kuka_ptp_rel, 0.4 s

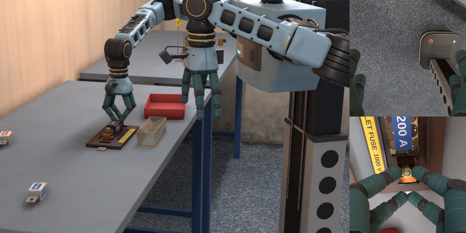R joints 103 54 -121 106 91 -68 81, 455 -246 901, 0 0 -100, 86 -52 0, 10, tips 19 -14 130, 19 12 130, -19 7 129, -19 -7 129. L joints 103 86 -81 121 -78 108 -53, 362 359 1106, 0 0 -100, 0 -100 0, 112, tips 19 66 131, 19 -66 131, -19 -66 131, -19 66 131. Torso joints 723. Base. Camera 710 1543 1466, -23 -93 -30, -97 24 0

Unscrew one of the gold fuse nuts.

R: PTP_REL {A1 -1.07, A2 -2.19, A3 1.19, A4 -3.88, A5 1.26, A6 -0.23, A7 -49.54}
R: GRIP(0.0)
R: SET_thumb({thumb_x 0.1, thumb_y 4.5, thumb_z -1.6})
R: SET_index({index_x 0.0, index_y -6.3, index_z -2.9})
R: SET_middle({middle_x 0.0, middle_y -6.0, middle_z -3.1})
R: SET_ring({ring_x 0.0, ring_y 6.0, ring_z -3.1})
L: PTP_REL {A1 0.05, A2 0.02, A3 0.05, A4 0.03, A5 0.05, A6 0.06, A7 0.03}
